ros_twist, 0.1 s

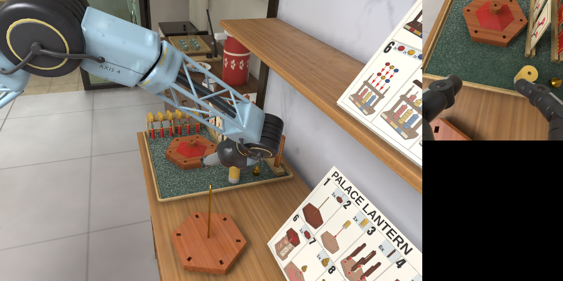R 741 -307 945, 23 64 -74, 94 -33 1, 72, tips 0 -54 176, 30 125 157, 0 41 178, -30 125 157. Base. Camera 174 -806 1533, 59 57 -57, 71 -70 3

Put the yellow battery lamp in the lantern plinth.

twist: {linear: {x: 0.154, y: -0.041, z: -0.076}, angular: {x: 0.30, y: -0.13, z: -0.74}}
gripper: {position: 0.060}
thumb: {thumb_x: 0.000, thumb_y: 0.032, thumb_z: 0.000}
index: {index_x: 0.000, index_y: 0.000, index_z: 0.000}
middle: {middle_x: 0.000, middle_y: 0.000, middle_z: 0.000}
ring: {ring_x: 0.000, ring_y: 0.000, ring_z: 0.000}
cmd_vel: {linear: {x: 0.000, y: 0.000}, angular: {z: 0.00}}
